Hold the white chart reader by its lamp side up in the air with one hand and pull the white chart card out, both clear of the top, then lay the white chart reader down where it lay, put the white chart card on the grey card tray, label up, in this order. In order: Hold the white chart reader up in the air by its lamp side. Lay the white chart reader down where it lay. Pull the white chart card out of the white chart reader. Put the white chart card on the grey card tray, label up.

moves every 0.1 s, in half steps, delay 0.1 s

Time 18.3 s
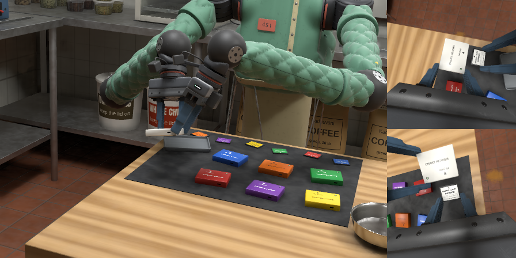C519 R493616584503587450405518525042e446626713 L498609563456589489529526592059e627593634

hold
L504496501
R503496503
R507498511499498502500 L501506498504504501500
R510500525501494503500e505510504 L498516495510510501500
R518504545504490506500 L493532489516518503500
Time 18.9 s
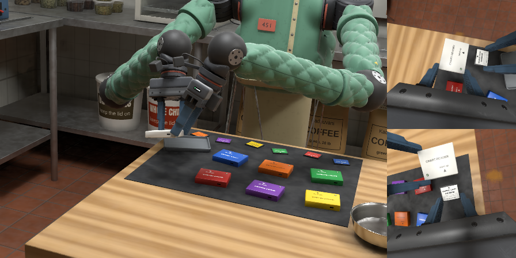C519 R494617585503587450404517524042e445626714 L498611562455589492531524592059e626593634

R525508562506486508500 L489542483522522504500
R527510573507482509500 L490550481525524502500
R526512575509480510500 L491548484525524502500
R525516566509482510500 L494546487520520503500
R522518559507484509500 L497542490516516503500
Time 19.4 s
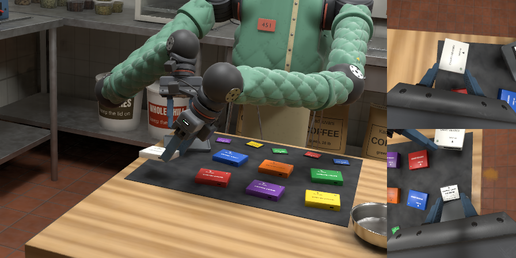C519 R500620603503590456401508510042e441628721 L495624557454586521550505586059e611590636

R520518552506484506500 L501538496510512501500
R519518549508484507500e494510517 L503534503506508500500
R516518544506486506500e497510514 L504524506
R515512531504490506500e499508508 L506512506
R509504518 L506506506500500500515
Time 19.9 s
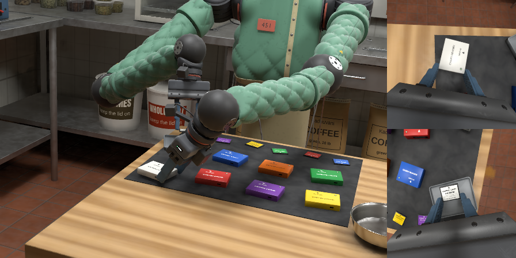C519 R504626616502592461400501497042e437630728 L494634556456584531557500582059e596585640

hold
R501498503
R502498501 L504494506
hold
hold
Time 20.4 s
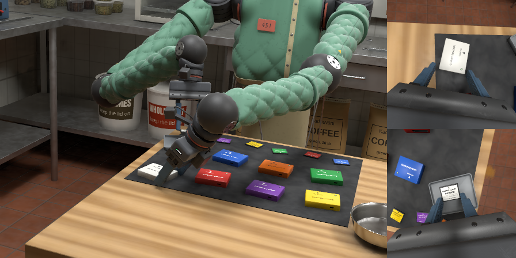C519 R504627617502593462400500496042e437630729 L494635555456584531557499582074e595585640

L507496509
hold
hold
R501500503504498501500 L504480506499500502503
R501504503508498501500 L509466505499500502507
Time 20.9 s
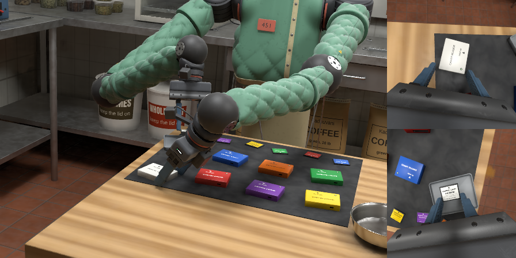C519 R505627617502593462400500496042e437630728 L494635556456584531557499582074e596585640

R501510503515500501500e498478480 L516444502
R503516503521500501500e488460474 L529430497500500500509
R499522504523500502500e485456476 L550428496
R499526504518500502500e488462481 L571438497500498500508
R501520503512500502500e496480488 L577448498
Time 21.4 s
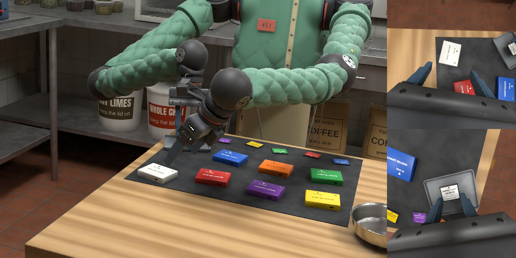C519 R504632617501598478400500495042e434623724 L502620554456584531557500582098e604583637

R504510501 L568456499
R501506503 L549466500
R501502503 L529478502
R501500503 L514488503e480496503
R502498501 L508494503500502500503
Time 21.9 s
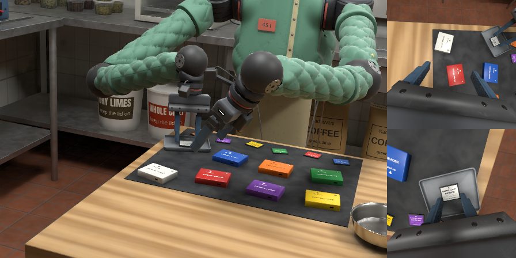C519 R504635617500598481400499495042e433620724 L515611553455584530556500583098e620585633

L503498503
hold
hold
L503496503
R502496501
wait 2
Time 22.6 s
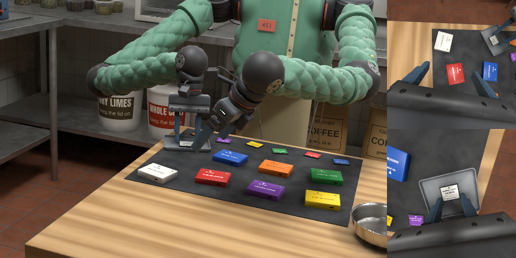C519 R504635617500598481400499495042e433621724 L515611553456584531557500582101e620586633

R503498503500500500512
hold
R502496501
R502496501
R502494501
R501484503
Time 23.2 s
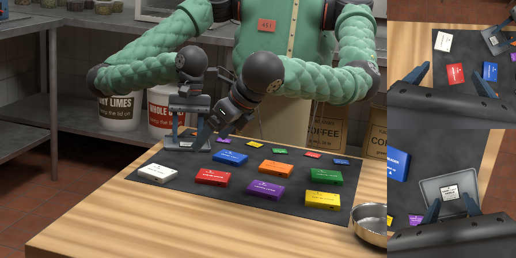C519 R504635617500598481400499495054e433621724 L515611553456584531557500582101e620586633

R503470503500500500507e494476487
R504446508496500499500e481456489
R501428515492500499514e468438495
R499426532481500500500e462452518
R500432542473500499511
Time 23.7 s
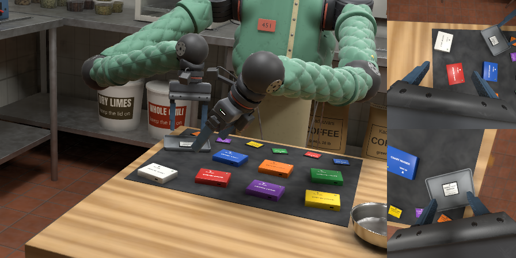C519 R504625619501598478400499495075e428611723 L515611553456584531557500582101e620586633

R499438546470500496500 L501496504
R501446540472498496504 L501496503
R501464528481498500500
R502478518489500500500
R504488508 L504498501
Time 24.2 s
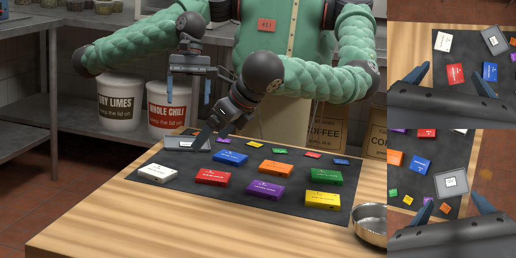C519 R503610629502590456400500494090e418607735 L515611554456584531557500582101e620586633

R503494503498500499500
hold
hold
R501496503
L503496503
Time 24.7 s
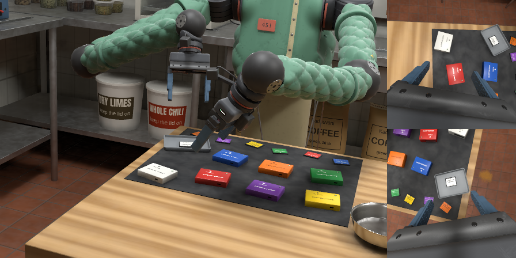C519 R503609630503588453400500495090e418607736 L515611553456584531557500582101e620586633

hold
L501496503
hold
hold
hold
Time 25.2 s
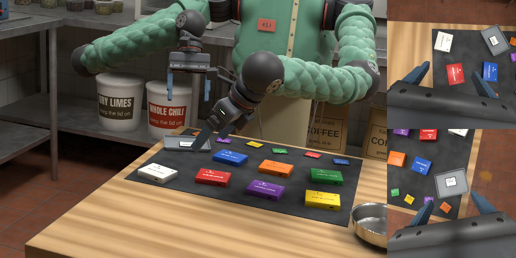C519 R503609630503588453400500495090e418607736 L515611553456584531557500582101e620586633

hold
hold
hold
hold
hold
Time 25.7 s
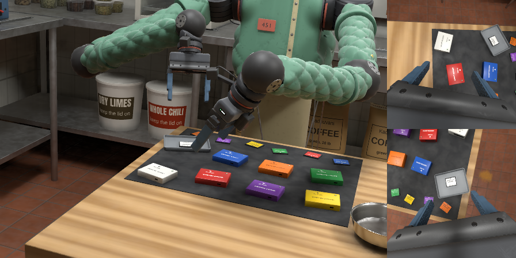C519 R503609630503588453400500495090e418607736 L515611553456584531557500582101e620586633

done
